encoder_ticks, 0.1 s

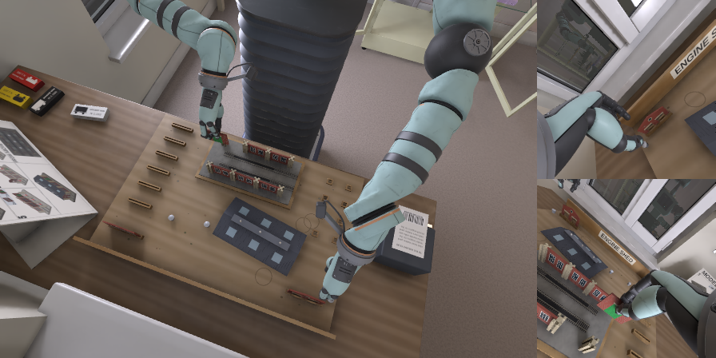R joints 35 37 -67 110 30 -89 112, 416 -90 147, 9 10 -99, 99 -6 9, 0, tips 12 34 105, 16 44 106, 3 46 105. L joints 61 29 -66 35 70 -40 37, 662 253 148, 0 0 -100, -100 0 0, 20, tips 13 -17 104, 13 -62 106, 6 -36 62. Torso joints 385. Base. Camera 747 132 758, -39 -9 -92, -33 94 4
2446,2467,1289,3302,2389,1037,3321,0,12,34,105,16,44,106,3,46,105,2740,2377,1293,2441,2849,1594,2466,20,13,-17,104,13,-62,106,6,-36,62,385,0,0,2048

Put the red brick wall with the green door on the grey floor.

2408,2427,1283,3336,2369,970,3361,0,14,48,99,16,33,102,3,42,103,2740,2375,1293,2438,2849,1595,2464,21,13,-16,104,13,-62,106,6,-37,62,385,0,0,2048
